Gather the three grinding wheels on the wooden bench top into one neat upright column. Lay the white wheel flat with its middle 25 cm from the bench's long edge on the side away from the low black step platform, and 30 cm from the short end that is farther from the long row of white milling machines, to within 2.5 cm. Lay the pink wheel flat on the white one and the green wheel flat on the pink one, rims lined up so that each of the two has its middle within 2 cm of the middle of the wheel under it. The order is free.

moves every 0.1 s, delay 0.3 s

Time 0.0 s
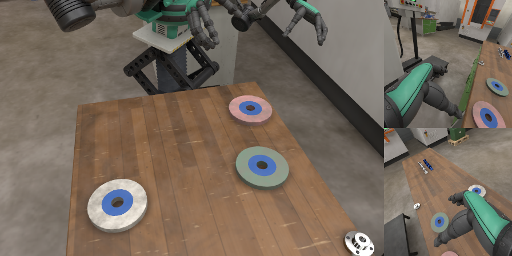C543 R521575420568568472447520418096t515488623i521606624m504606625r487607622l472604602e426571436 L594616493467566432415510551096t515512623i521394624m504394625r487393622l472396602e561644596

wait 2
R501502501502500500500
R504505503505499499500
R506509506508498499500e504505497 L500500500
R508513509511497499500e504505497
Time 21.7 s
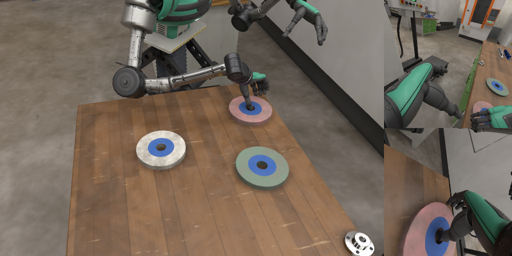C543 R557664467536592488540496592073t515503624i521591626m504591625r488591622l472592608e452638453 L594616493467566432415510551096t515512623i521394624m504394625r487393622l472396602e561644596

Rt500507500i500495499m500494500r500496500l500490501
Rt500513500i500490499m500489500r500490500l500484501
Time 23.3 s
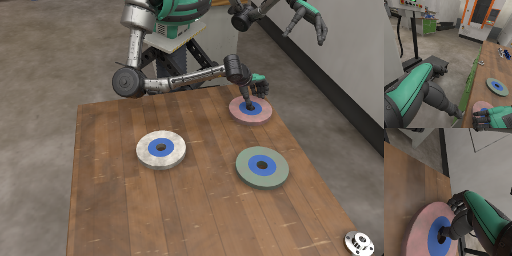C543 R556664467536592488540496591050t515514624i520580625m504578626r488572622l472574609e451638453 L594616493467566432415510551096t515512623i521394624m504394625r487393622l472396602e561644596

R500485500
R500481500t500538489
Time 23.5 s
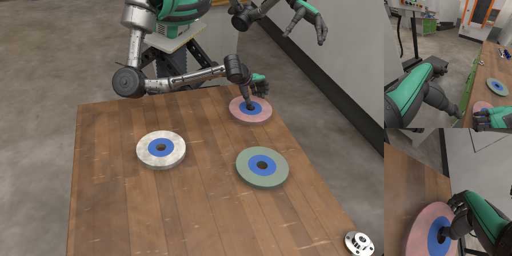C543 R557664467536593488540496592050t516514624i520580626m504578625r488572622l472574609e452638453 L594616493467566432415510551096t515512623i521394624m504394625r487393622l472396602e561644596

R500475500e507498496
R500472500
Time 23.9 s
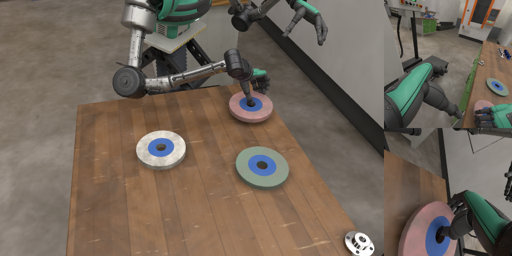C543 R557657467536592489540495592050t517514624i520580626m504577625r488572622l472574609e453637452 L594616493467566432415510551096t515512623i521394624m504394625r487393622l472396602e561644596

hold
R499498501
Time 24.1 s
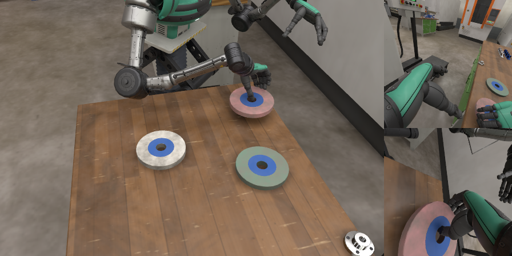C543 R557652467537592489540495592050t517514624i520580626m504578625r488572622l472574609e454637451 L594616493467566432415510551096t515512623i521394624m504394625r487393622l472396602e561644596

hold
R498497499
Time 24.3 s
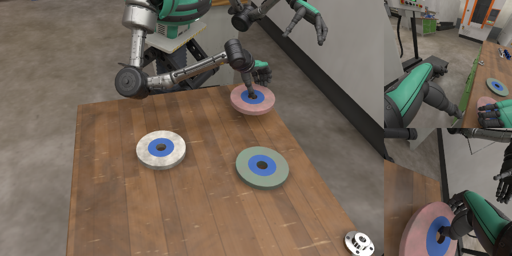C543 R557652467536592489540495592050t516514624i520580626m504578625r488572622l472574609e455636450 L594616493466566432415510551096t515512623i521394624m504394625r487393622l472396602e561644596

R491497493498503501500
R482496485498507501500
R471496477499512501500
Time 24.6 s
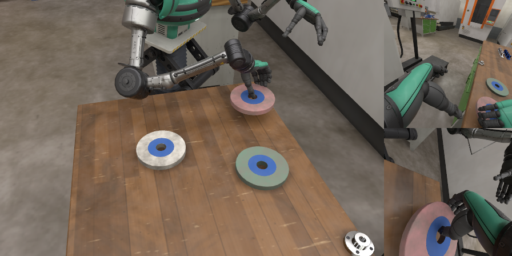C543 R557652467536592489540495592050t516514624i520580626m504578625r488572622l472574609e454636450 L594616493466566432415510551096t515512623i521394624m504394625r487393622l472396602e561644596

R464497472499515501500t498537489i501477495m501488497e456491507
R459498468499516501500
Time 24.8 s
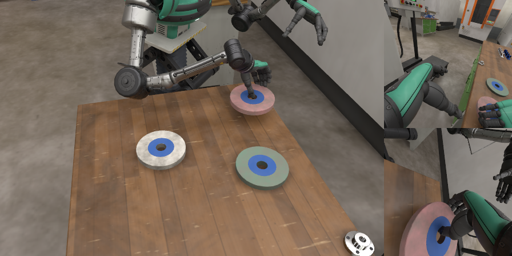C543 R555651465536593487542496591050t516514624i520580626m504578625r488572622l472574609e451635450 L594616493466566432415510551096t515512623i521394624m504394625r487393622l472396602e561644596

R457498466498518501500
R456498464498518501500
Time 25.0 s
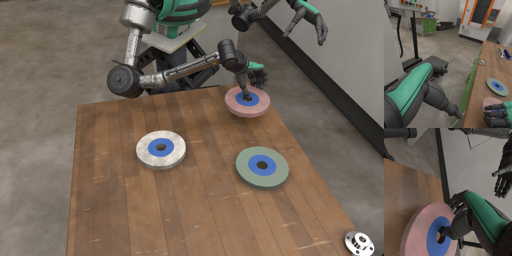C543 R549651460534593484550496586050t516514624i520580626m504578625r488572622l472574609e442633451 L594616493466565432415510552096t515512623i521394624m504394625r487393622l472396602e561644596

R455499464499519502500e464499531
R455499463499519502500
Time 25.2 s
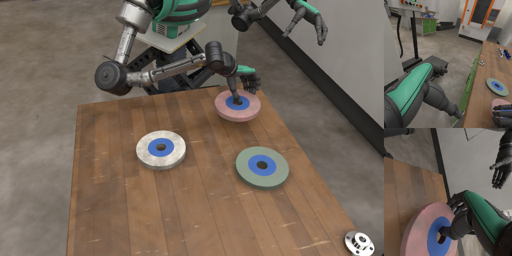C543 R540651453532593481560496580050t514514624i522579625m504578625r488572622l472574609e432631455 L594616493466566432415510552096t515512623i521394624m504394625r487393622l472396602e561644596

R455499463499519502500
R455498463498518502500t502537490
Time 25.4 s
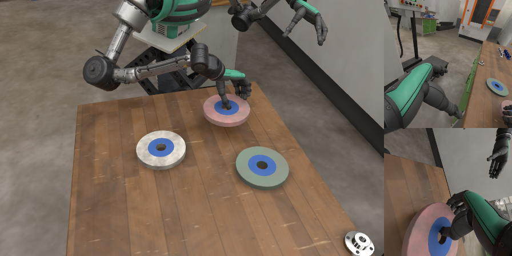C543 R531651446530592476569496572050t513514624i522579625m505578625r488573622l472574609e424631461 L594616493466565432415510552096t515512623i521394624m504394625r487393622l472396602e561644596

R455499464498518502500
R455499464499519502500
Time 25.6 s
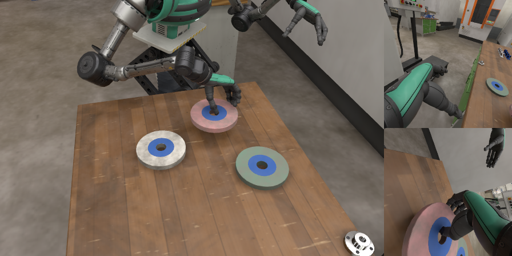C543 R522651438526593473578496562050t513514624i522579625m505578625r488573622l472574609e420632468 L594616493466566432415510552096t515512623i521394624m504394625r487393622l472396602e561644596

R456499464499519502500
R458500465499518502500
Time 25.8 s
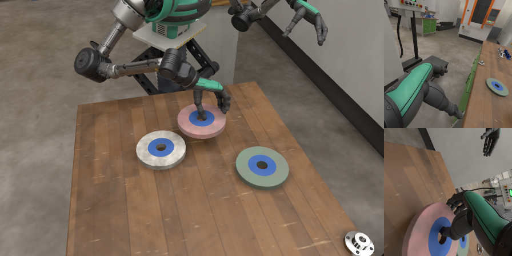C543 R513651430522593470585497552050t513514624i522579625m505578625r488573622l472574609e416632474 L594616493466566432415510552096t515512623i521394624m504394625r487393622l472396602e561644596

R462503469499516502500
R472510478499512502500
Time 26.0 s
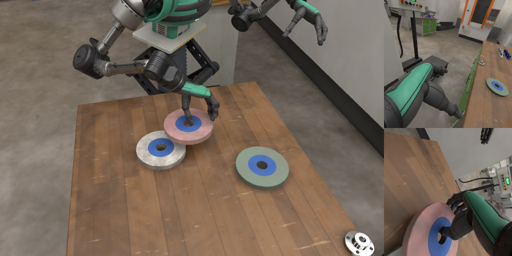C543 R504651423518593467592497540050t514514624i522579625m505578625r488572622l472574609e414632479 L594616493466566432415510552096t515512623i521394624m504394625r487393622l472396602e561644596

R484516487499508502500
R493517495499504502500t503538490i498478496
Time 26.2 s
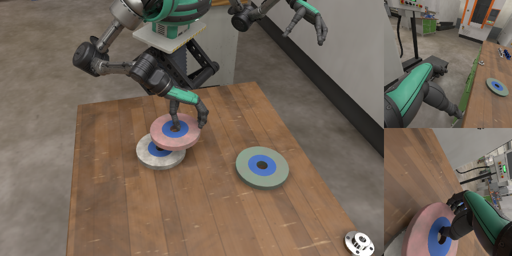C543 R496651416513593465596497529050t514514624i522579625m505578625r488572622l472574609e414632482 L594616493466566432415510551096t515512623i521394624m504394625r487393622l472396602e561644596

R498513499
R500506501
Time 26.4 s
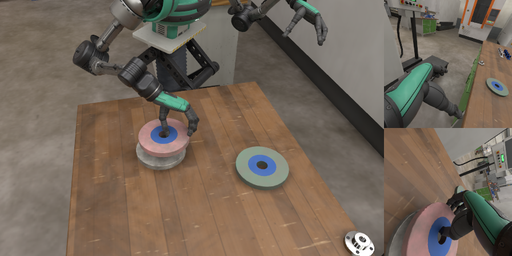C543 R490654412510593464598498522050t514514624i522579625m505578625r488572622l472574609e413632484 L594616493467566432415510551096t515512623i521394624m504394625r487393622l472396602e561644596

hold
hold
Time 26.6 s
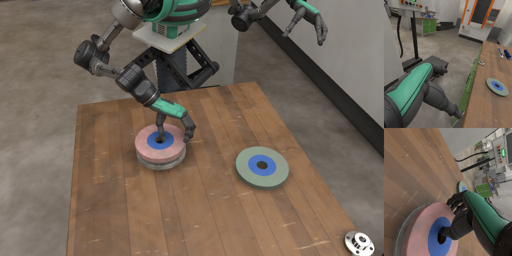C543 R489658411509593464598498519050t514514625i521580625m505578625r488572622l472574609e414633486 L594616493467566432415510551096t515512623i521394624m504394625r487393622l472396602e561644596

hold
hold
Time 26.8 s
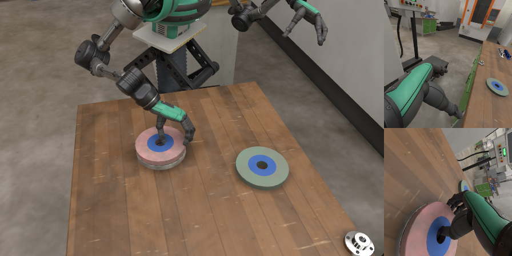C543 R489659411509593463598499519050t516514625i521580626m504578625r488572622l472574609e414633486 L594616493467566432415510551096t515512623i521394624m504394625r487393622l472396602e561644596

R500500501501500500500t500520497i500488499m500493499
R500501501t500500499i500499500m500499500
Rt500499500i500501500m500501500r500501500l500501500
Rt500499500i500502500m500502500r500502500l500502500
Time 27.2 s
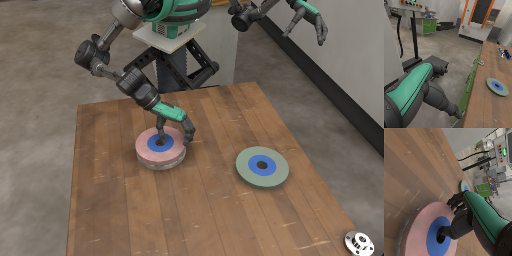C543 R489659411509593463598499519050t516514625i521580626m504578625r488572622l472574609e414633486 L594616493467566432415510551096t515512623i521394624m504394625r487393622l472396602e561644596

Rt500499500i500502500m500502500r500503500l500503500
Rt500499500i500503500m500503500r500504500l500504500
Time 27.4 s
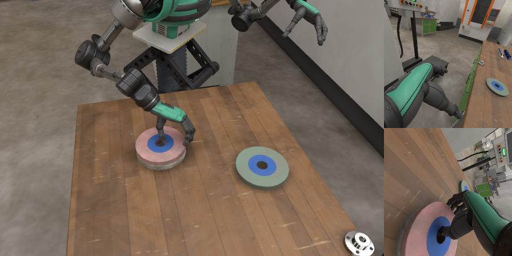C543 R490660411509593464598498519052t516512624i521581626m504579626r488572622l472574609e414633486 L594616493467566432415510551096t515512623i521394624m504394625r487393622l472396602e561644596

Rt500492500i500507500m500508500r500512500l500512500
Rt500489500i500512500m500512500r500515500l500514499
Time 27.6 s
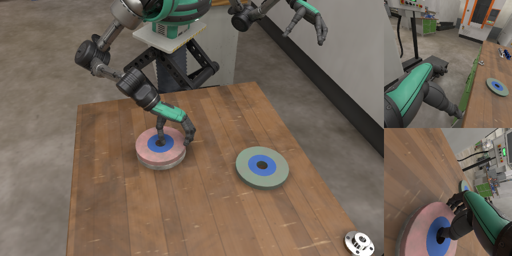C543 R490660411509593464598498519055t516511625i521582626m504580626r488573622l472576609e414633486 L594616493467566432415510551096t515512623i521394624m504394625r487393622l472396602e561644596

Rt499492500i500508500m500508500r500513500l501511499
Rt499498500i500502500
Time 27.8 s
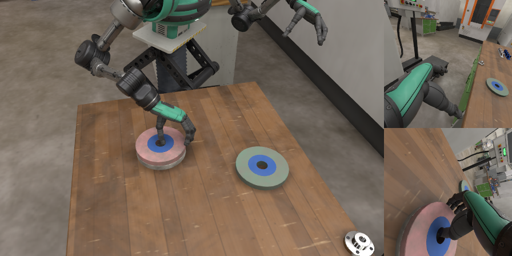C543 R489660411509593464598498519057t516511625i521584626m504582626r488576622l472578609e414633486 L594616493467566432415510551096t515512623i521394624m504394625r487393622l472396602e561644596

R500495500i500497500l500502499
R500488500l500501500
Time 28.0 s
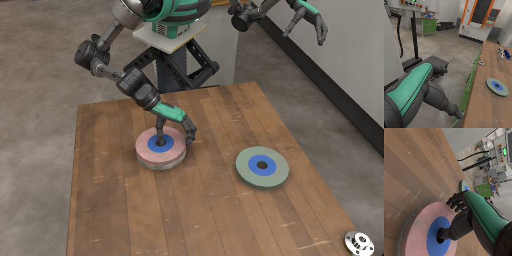C543 R489660411509593464598498519073t516503625i521592626m504590626r488587622l472589609e414633486 L594616493467566432415510551096t515512623i521394624m504394625r487393622l472396602e561644596

R502478499
R505472498l500499500
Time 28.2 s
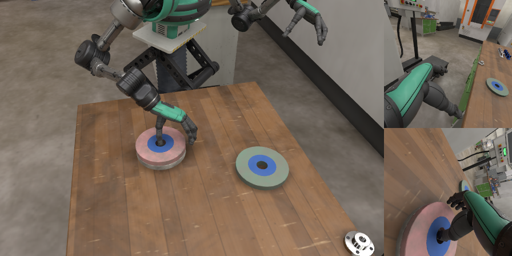C543 R489660411509593464598498519075t515502625i521593626m504591626r488591622l473592608e414633485 L594616493467566432415510551096t515512623i521394624m504394625r487393622l472396602e561644596

R518475495499501500500l500499500
R536484491499502500500
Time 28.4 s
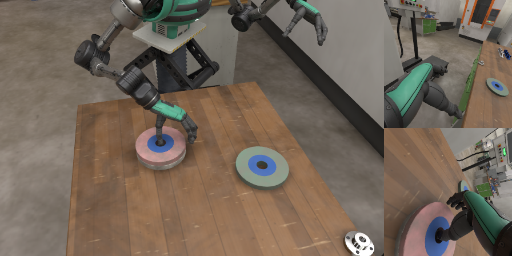C543 R489657411509593464598498519073t515502625i521591626m504591626r488591622l472593608e413632484 L594616493467566432415510551096t515512623i521394624m504394625r487393622l472396602e561644596

R550493488500502500500l500501500
R556498486500502499500l500501500
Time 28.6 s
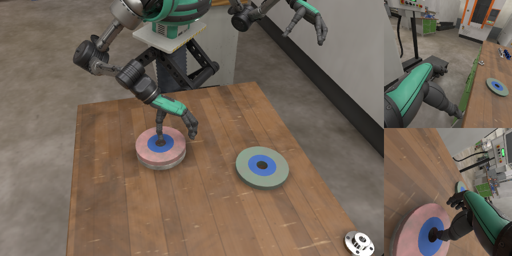C543 R491651411508593464598499519073t515503625i521591626m504591626r488591622l472592608e414632480 L594616493467566432415510551096t515512623i521394624m504394625r487393622l472396602e561644596

R557500485499502499500
R558501486499502499500
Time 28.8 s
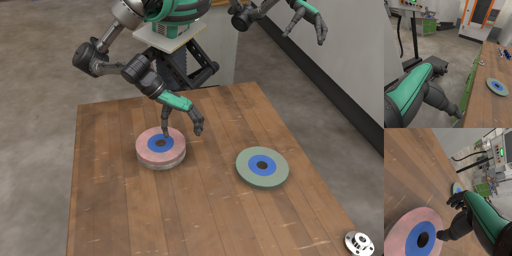C543 R499648409508593463598499518073t515503625i521591626m504591626r488591622l472592608e417631471 L594616493467566432415510551096t515512623i521394624m504394625r487393622l472396602e561644596

R558501486499502499500
R558501486499502498500e538495466
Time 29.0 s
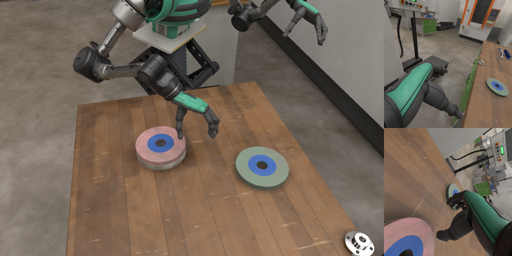C543 R510648405507593464599499516073t515503625i521591626m504591626r488591622l472593608e422630462 L594616493467566432415510551096t515512623i521394624m504394625r487393622l472396602e561644596

R558501486498502498500e543498471
R558502487498502498500e548501477
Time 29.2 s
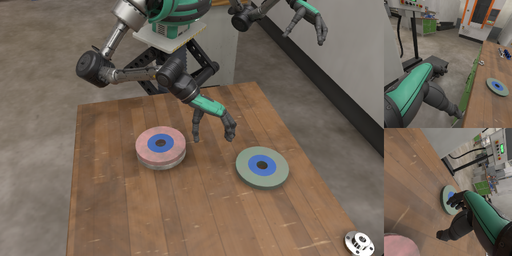C543 R522648403507593463599499515073t515503625i521591626m504591626r488591622l472593608e429627453 L594616493467566432415510551096t515512623i521394624m504394625r487393622l472396602e561644596

R556504487499502498500
R553506489499502498500
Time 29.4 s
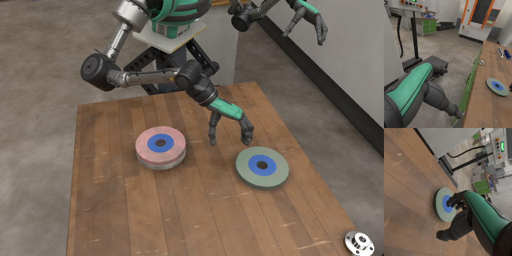C543 R533648399507593463599498513073t515503625i521591626m504591626r488591622l472593608e437627447 L594616493467566432415510551096t515512623i521394624m504394625r487393622l472396602e561644596

R545508491
R537508493
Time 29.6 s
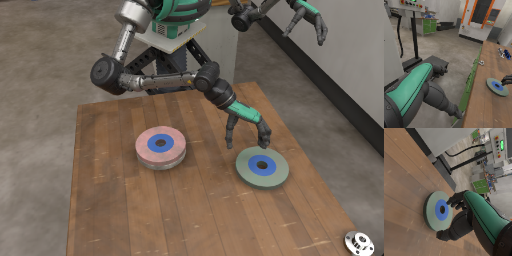C543 R544649396506592462599498512073t515503625i521591626m504591626r488591622l472593608e447627443 L594616493467566432415510551096t515512623i521394624m504394625r487393622l472396602e561644596

R524506495
hold
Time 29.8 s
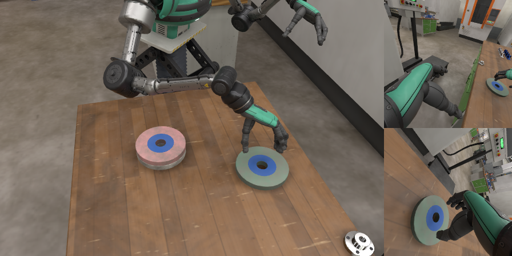C543 R554650394506592461599498510073t515503625i521591626m504591626r488591622l472593608e456628441 L594616493467566432415510551096t515512623i521394624m504394625r487393622l472396602e561644596

R502501501499500499500
hold
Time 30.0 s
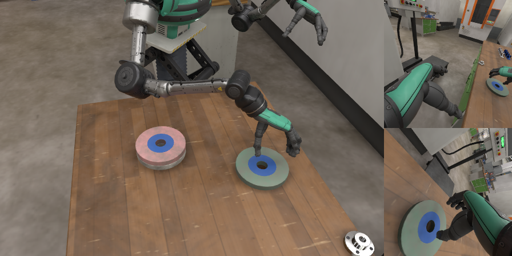C543 R561652392506592461599497510073t515503625i521591626m504591626r488591622l472593608e462628441 L594616493467566432415510551096t515512623i521394624m504394625r487393622l472396602e561644596

hold
R501508500
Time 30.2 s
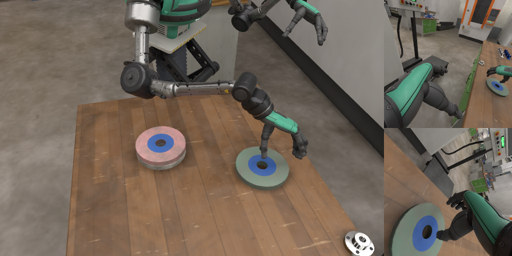C543 R563652392507592461599497510073t515503625i521591626m504591626r488591622l472593608e462628441 L594616493467566432415510551096t515512623i521394624m504394625r487393622l472396602e561644596

R502517500
R501524500
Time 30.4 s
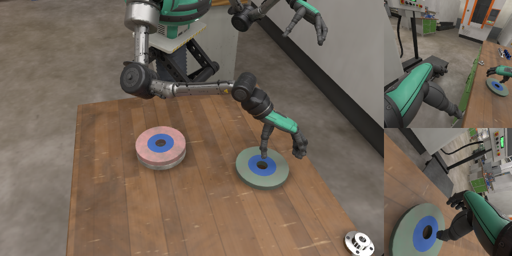C543 R562652392507592460599496510073t515503625i521591626m504591626r488591622l472593608e462628441 L594616493467566432415510551096t515512623i521394624m504394625r487393622l472396602e561644596

R500525500
R500521500
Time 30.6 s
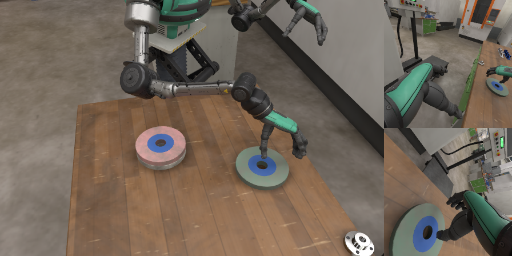C543 R563654392507592461599496510073t515503625i521591626m504591626r488591622l472593608e462629442 L594616493467566432415510551096t515512623i521394624m504394625r487393622l472396602e561644596

R500515501
R500508500
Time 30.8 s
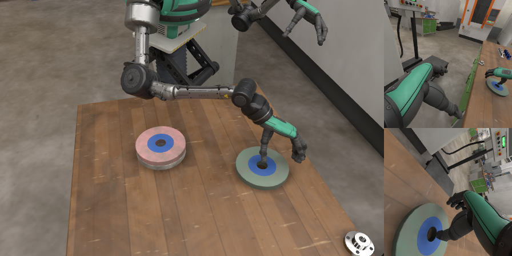C543 R563659392507592461599496510073t515503625i521591626m504591626r488591622l472593608e462630443 L594616493467566432415510551096t515512623i521394624m504394625r487393622l472396602e561644596

hold
Ri500501500
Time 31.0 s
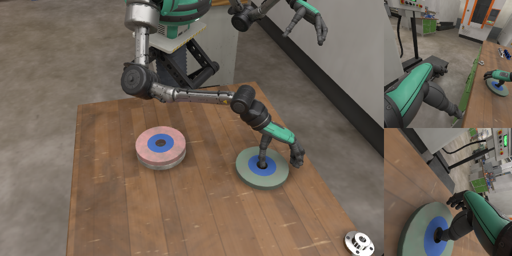C543 R563663392507592461599496510073t515503625i521591626m504591626r488591622l472593608e462631444 L594616493467566432415510551096t515512623i521394624m504394625r487393622l472396602e561644596

Rt501509500i500497500m500497499
Rt501517500i500492500m500495499
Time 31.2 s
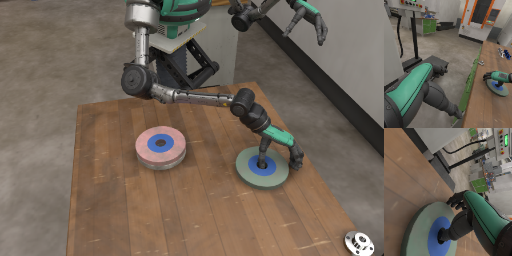C543 R563664392507592460599496510073t515503625i521590626m504591626r488591622l472593608e462631444 L594616493467566432415510551096t515512623i521394624m504394625r487393622l472396602e561644596

Rt502528498i500486500m500492499r500495500l500495501
Rt503535493i500480498m500488499r500491500l500492501
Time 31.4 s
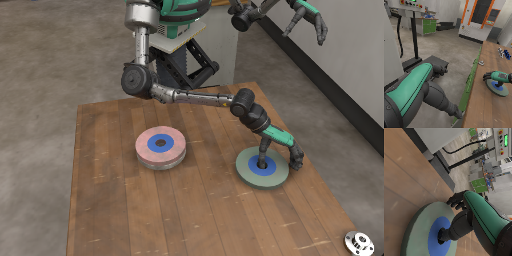C543 R563664392507592460599496510072t514504625i521591626m504591625r488591622l472593608e462631444 L594616493467566432415510551096t515512623i521394624m504394625r487393622l472396602e561644596

Rt503531492i500483498l500493501
Rt503532490i500476496m500485498r500491500l500492500
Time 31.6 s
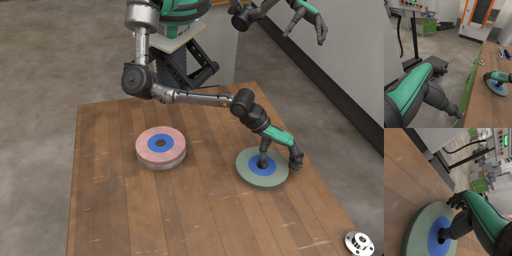C543 R563664392507591460599496510056t514514625i521585626m504586625r488590622l472591608e462631444 L594616493467566432415510551096t515512623i521394624m504394625r487393622l472396602e561644596

R500500501t503532490m500484498r500491500l500491500
R500497501i500475496
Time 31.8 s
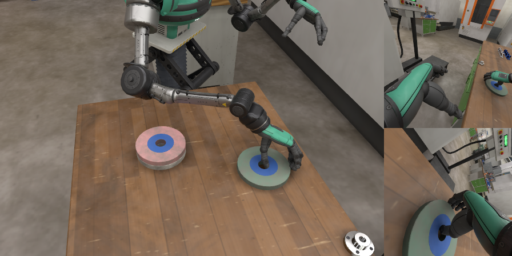C543 R563664392508591460599496510050t515519624i521583626m504584625r488583622l472585609e462631444 L594616493467566432415510551096t515512623i521394624m504394625r487393622l472396602e561644596

R500493500i500476496
R500490500
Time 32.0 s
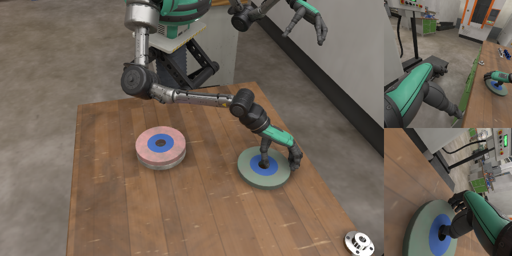C543 R563664392508591460599496510049t515519624i521583626m504583625r488578622l472580609e462631444 L594616493467566432415510551096t515512623i521394624m504394625r487393622l472396602e561644596

R500484500
R500480501t501535489i499478496m500487498
